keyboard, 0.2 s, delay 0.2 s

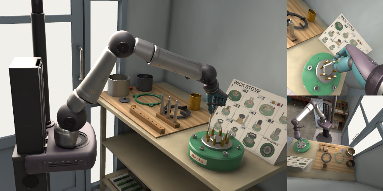R 339 553 1258, 4 100 5, 65 -6 75, 0, tips 15 38 124, 16 55 125, 7 45 63, -10 42 56, -22 41 51. Base. Camera 776, 2 37 93, 100 -6 0

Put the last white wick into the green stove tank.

> a1 f1
